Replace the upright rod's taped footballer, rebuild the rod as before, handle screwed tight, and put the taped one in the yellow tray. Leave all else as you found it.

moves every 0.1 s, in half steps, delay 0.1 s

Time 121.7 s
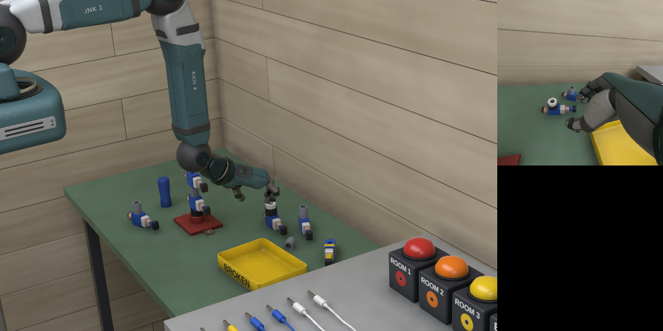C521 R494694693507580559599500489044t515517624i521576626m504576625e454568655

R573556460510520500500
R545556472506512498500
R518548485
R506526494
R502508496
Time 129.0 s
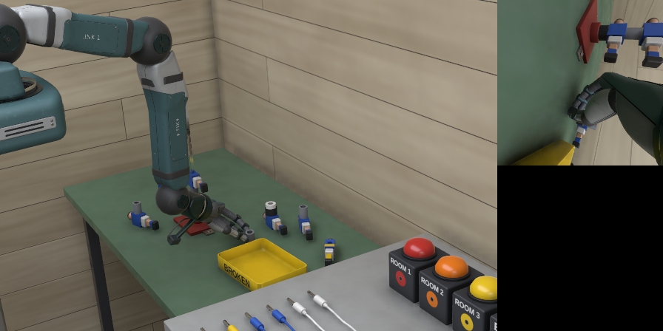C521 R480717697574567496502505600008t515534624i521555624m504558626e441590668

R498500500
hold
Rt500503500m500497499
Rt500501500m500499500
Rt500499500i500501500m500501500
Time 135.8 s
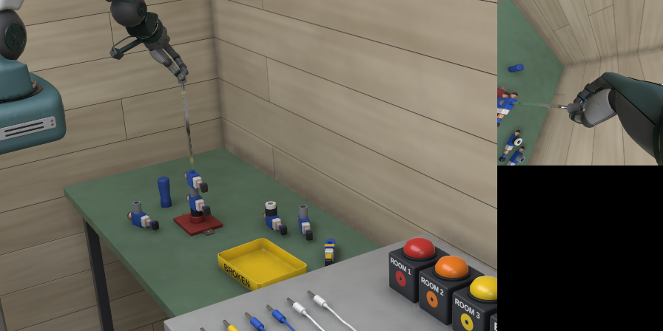C521 R450624728551586504493499600014t515533624i521562625m504561625e406502657

R500530500
R500534500
R500534500
R500534500
R500538500
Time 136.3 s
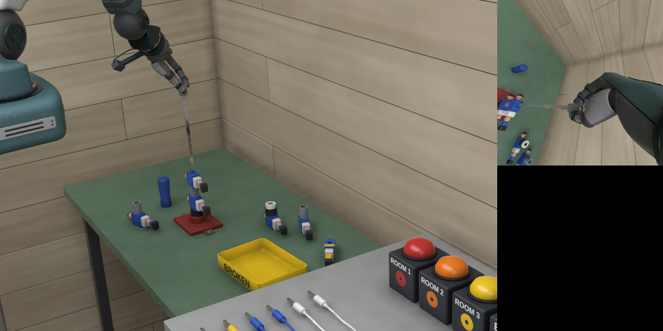C521 R450633728549587504494499600014t515533624i521562625m504561625e410508663

R500548500
R500566500
R500580500
R500588500
R498592498
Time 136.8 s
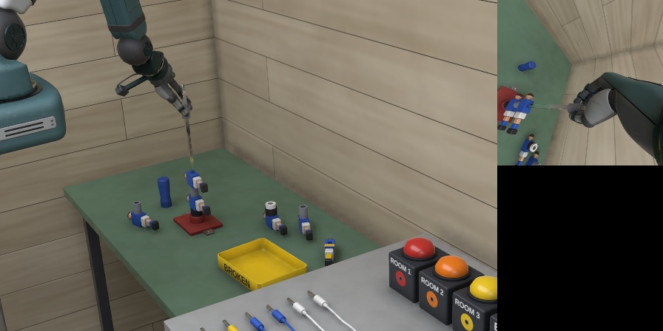C521 R450648728549587503494499600014t515533624i521562625m504561625e414518671

R498592500
R498588500
R498584500
R500574500
R500556500
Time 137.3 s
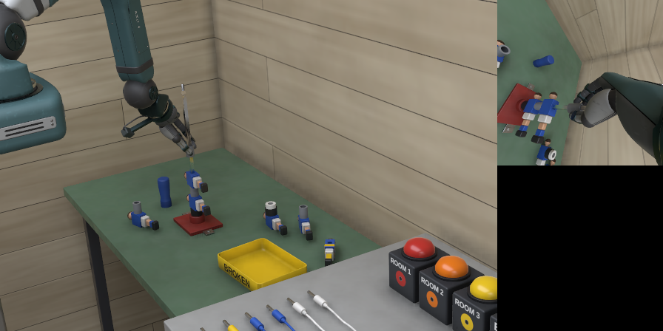C521 R450675728549587503494499600014t515533624i521562625m504561625e421543682

R498534500t500510497m501495498
R498516500
hold
hold
hold
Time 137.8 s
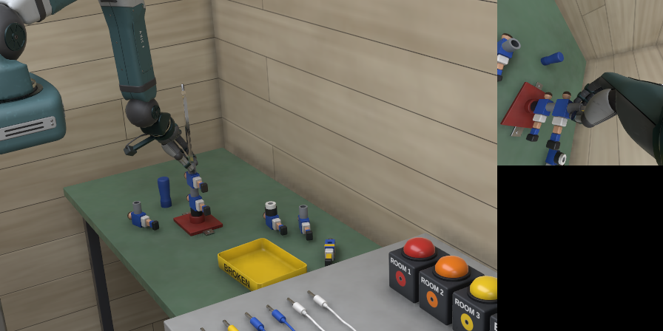C521 R450682728549587504494499600014t515533624i521562625m505561625e421548683

R500500500t500505499i500496499m500498499
R500502500t500501500i500500501m500499500
Rt500498500i500502500m500502500
R494498498t500496500i500504500m500504500
R478494499500496500500t500489500i500511500m500512500
R460488499500492500500t500486500i500514500m500517500
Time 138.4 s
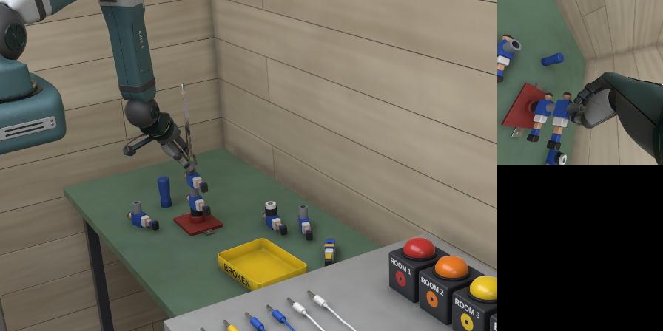C521 R448681728549587504493499600024t515527624i521567625m504566625e420547684

R438480498500488500500i500510500m500512500
R424476493500486500500m500505500
R435478478502494504500
R461482463504506510500
R498488444507524518500
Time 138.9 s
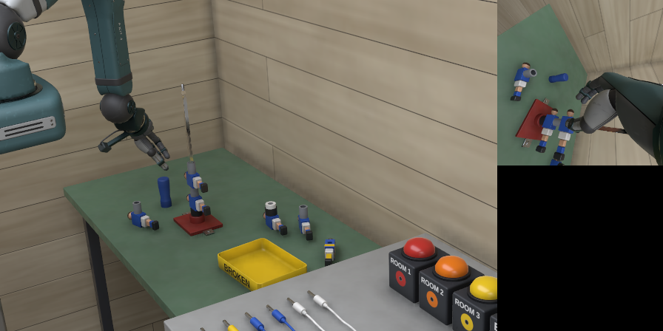C521 R432676723546588508488497599046t515516624i521577625m504578625e413540685

R528494425509540524500
R537498413511548528500
R539500409513552528500
R537500409515554526500
R539502413515554526500
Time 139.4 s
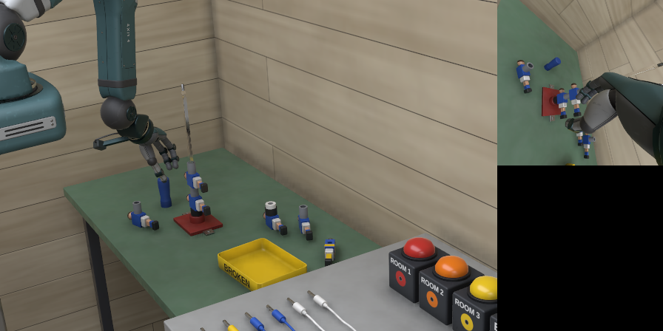C521 R440675700525597504534488593046t515516624i521577625m504578625e425539678

R552510428517556525500
R564518446519558525500
R581526471519554523500
R596530495517546519500
R604534511515540516500
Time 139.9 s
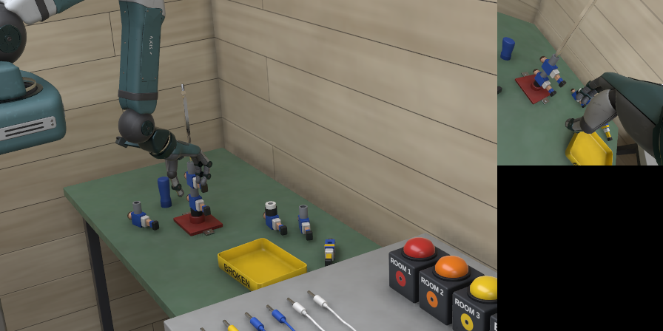C521 R457681690505599513578488562046t515516624i521577625m504578625e440545668

R609534518514536514500
R611534516514534514500
R612534512514534512500
R614536508514534512500
R614536504514534512500
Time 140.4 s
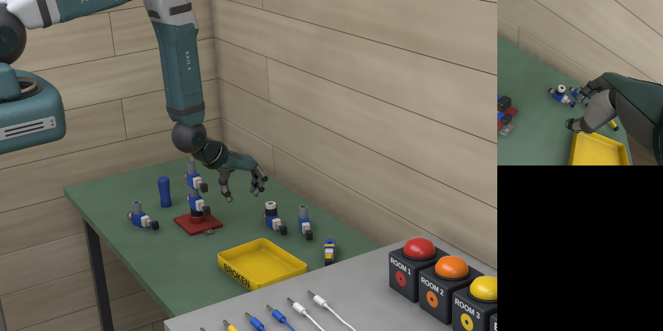C521 R487691695499597526595493531046t515516624i521577625m504578625e449556660

R614534498516534509500
R614536494516532509500
R604540495514528508500
R584542497510522506500
R550544504506512504500
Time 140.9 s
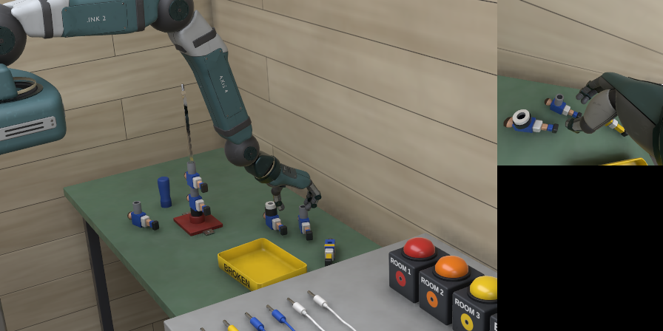C521 R513700696499592538600499504046t515516624i521577625m504578625e454570654

R522540509
R506524506
R502508500
hold
hold
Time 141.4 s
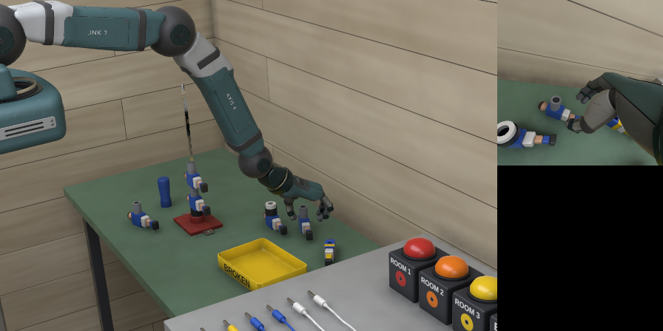C521 R518707697499592540600500501046t515516624i521577625m504578625e454582652

R499516518500498500500
R497534536500494500500
R495540542500494500500
R497536538500494498500
R499526526500496498500
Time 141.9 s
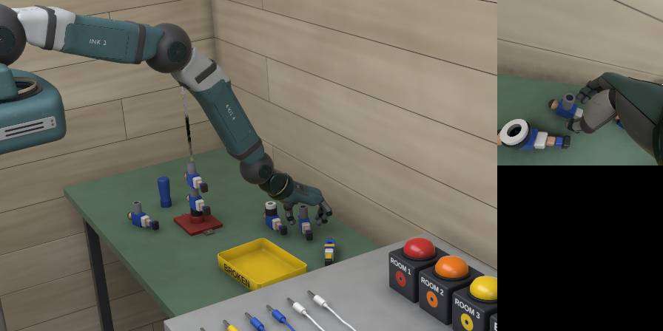C521 R518714704497592540600501505046t515516624i521577625m504578625e451590654

R498514514
hold
R500500502500500500500
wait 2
Rt500506500i500495500m500495500
Rt500512500i500489500m500488500
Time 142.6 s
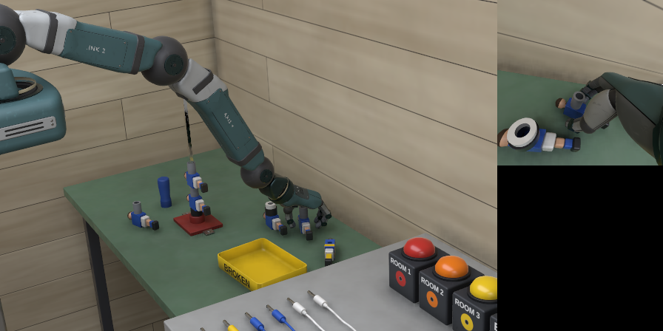C521 R518717707497592540600500507044t515517624i521576625m504577625e449597654

Rt500512500i500489500
Rt500510500i500489500m500488500
Rt500509500i500490500
Rt500505500i500496500
Rt500501499i500499499m500499499
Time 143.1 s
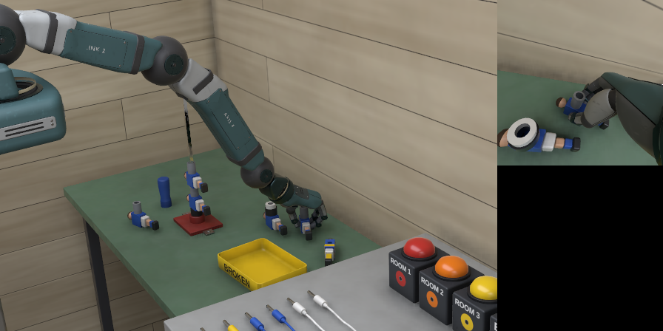C521 R518716707497592540600500507019t515529625i521563626m504563626e449597654

Rt501507497i500496498m500498498
Rt502513496i500492497m500496498
Rt502515495i500491497m500495498
R500496500t501514496
R500482500i499491497
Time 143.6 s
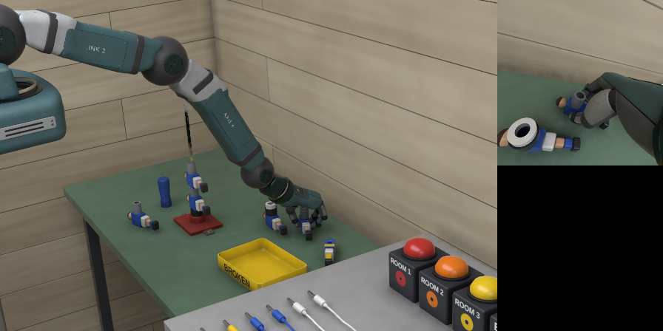C521 R518716707497592540600500507017t515531624i521562625m504563625e449596655

R500464500m500494498
R496442502
R488422506500498500500
R474412515500494500500
R461408523500492500500
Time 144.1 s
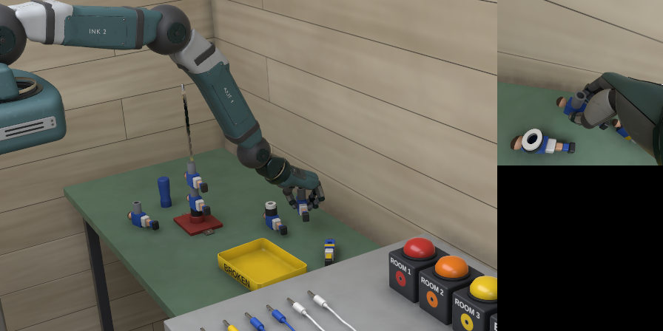C521 R515699708497591540600500508017t515530624i521562625m504563625e452576658

R451408528500492500500
R445410530500490502500
R445410528498490502500
R443408528500490502500
R443408528500490500500
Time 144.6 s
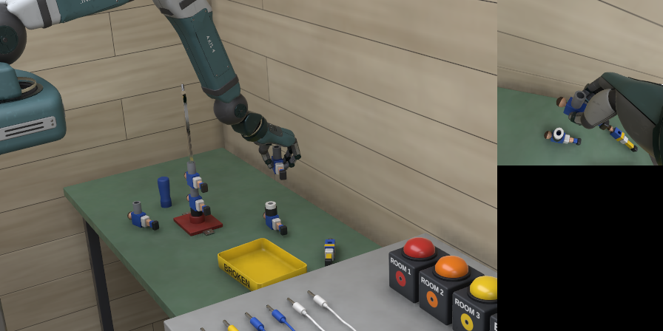C521 R501674715494591540599500517017t515530624i521562625m504563625e446548662

R443408528500490500500
R441410526500490502500
R441410524498490502500
R443408522498490502500
R443408520500490500500
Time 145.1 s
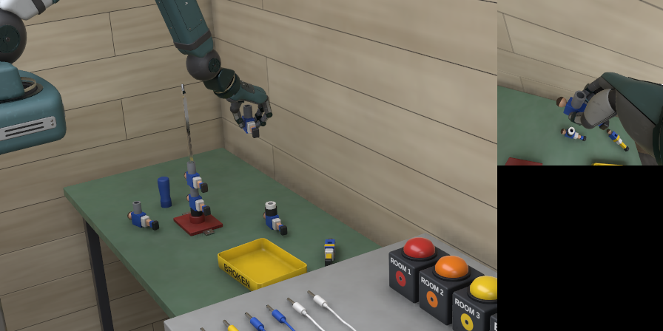C521 R486649721490592539597500526017t515530624i521562625m504563625e434525661

R441408518500490500500
R443410518500490500500
R441412518500490502500
R435416516500488502500
R424432515500486500500
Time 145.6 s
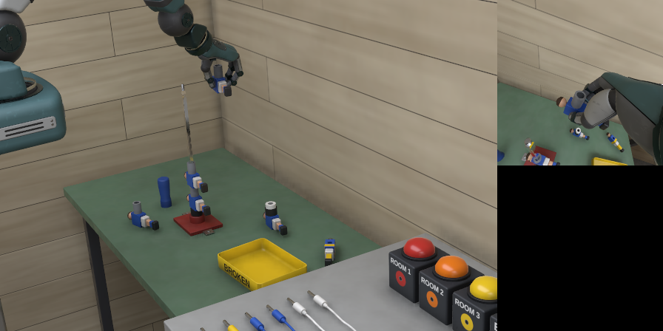C521 R470625725486591538594500535017t515530624i521562625m504563625e418505654

R416450515500486500500
R426474512498488502500
R442496508498490502500
R464518505500494500500
R484528505
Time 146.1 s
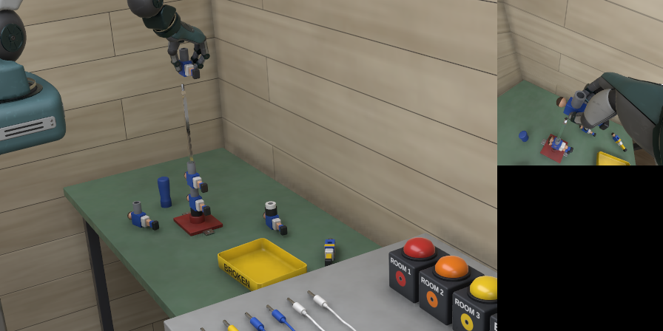C521 R453619727482592536590500544017t515530624i521562625m504563625e409499651

R494520502
hold
R498500500500500500500
hold
hold
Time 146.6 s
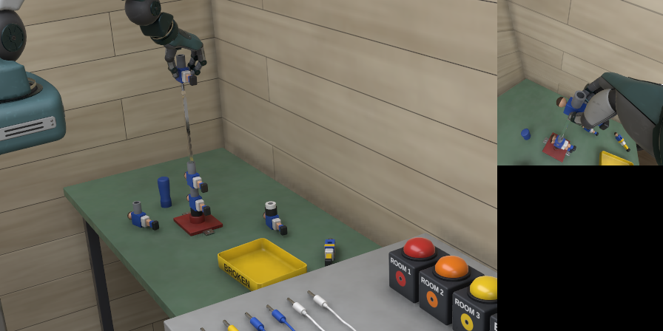C521 R452622727482591536589500545017t515530624i521562625m504563625e410501654

R498504500
R496510498
R498514498
R500518500
R500522500
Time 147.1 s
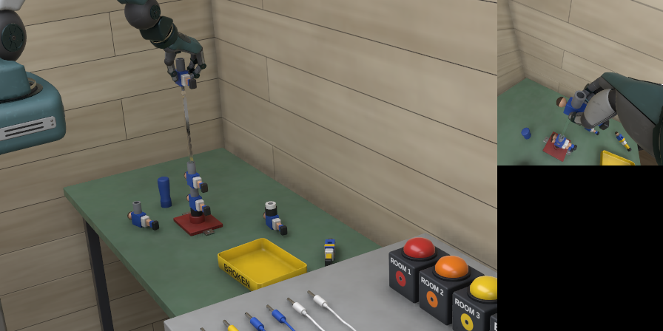C521 R451625727482591536589500545017t515530624i521562625m504563625e411503656

R500526500
R500528500
R500526500
R500526500
R500528498
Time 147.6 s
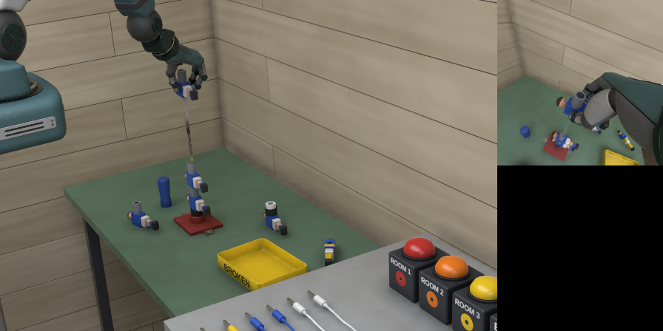C521 R452633727482591536589500545017t515530624i521562625m504563625e414507660

R500528498
R500528500t500513496
R500526500
R500526500
R500530500
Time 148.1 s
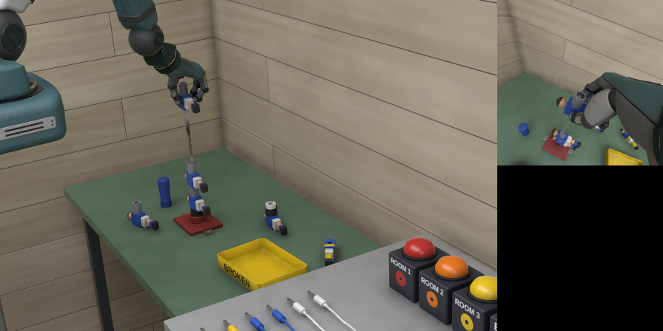C521 R452640727482591536589500545017t515530624i521562625m504563625e417512664

R500536500
R500552500
R500570498
R500584498
R500590500
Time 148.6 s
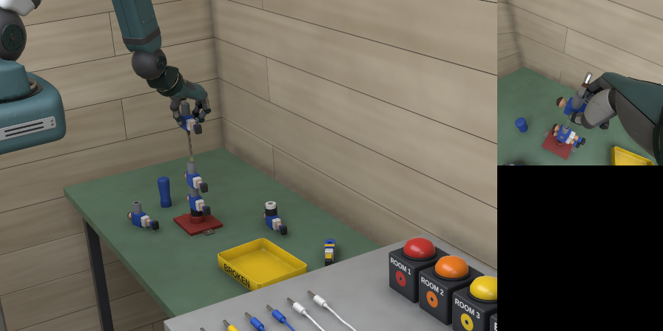C521 R452657727482591536589500545017t514530624i521562625m504563625e423525672

R500582500
R500570498
R500550498
R500530498
R500512498
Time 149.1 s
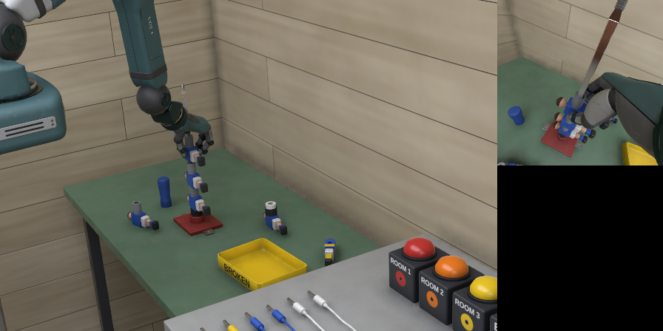C521 R452674727482591536589500545017t514530624i521562625m504563625e427541678

hold
hold
hold
R500502500t500510497i500493498m500496498
Rt500503499i500498499m500499499
R500500498t500499500i500501500m500501500
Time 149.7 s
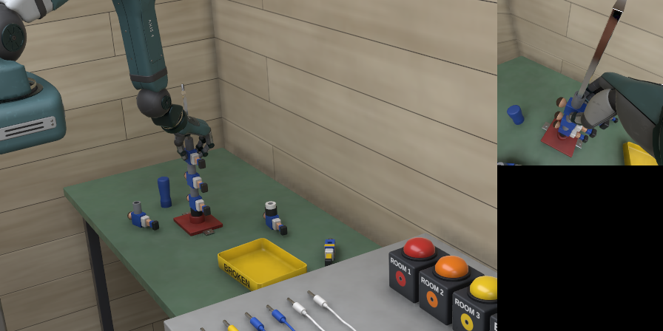C521 R452674727482591536589500545017t514530624i521562625m504563625e427541678

R502498494t500497500i500503500m500503500
R511492480500504500500t500495500i500505500m500505500
R523486459500508500500t500486500i500514500m500514500
R530476437500514500500t501489500i500512500m500512500
R529470423500516500500m500508500
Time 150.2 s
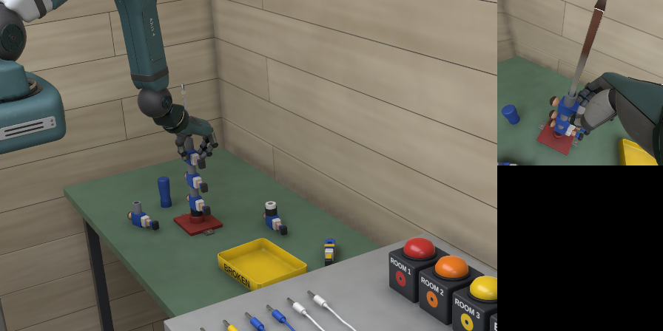C521 R454673722483591537591500542031t514524624i521569625m504570625e429539675

R502462430500510500500i500502500
R468460447500502500500
R435472468498492500500
R411494485498486500500
R406530495500482500500
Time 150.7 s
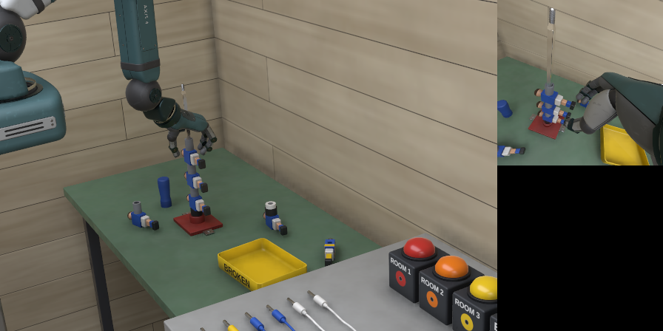C521 R447663706485592537592500539046t515516624i521577625m504577625e427529671

R408564499500482500500
R416584507500482502500
R427590520500482502500
R449592546500482500500
R474592567500486500500
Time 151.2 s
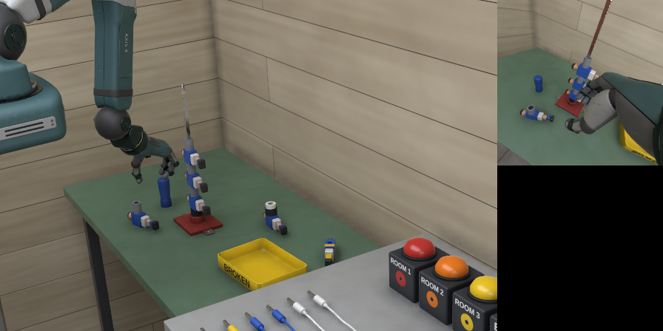C521 R425683709478592534584500554046t515516624i521577625m504577625e420551685

R487590576500488500500
R490584574500490500500
R492566552500492500500
R493548528
R496524512502498500500
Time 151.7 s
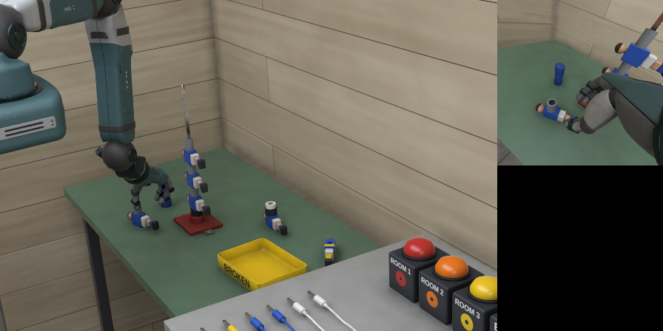C521 R421705726475592531578500562046t515516624i521577625m504577625e414571690

hold
hold
hold
hold
R488516512500496500500
R477534525500492500500
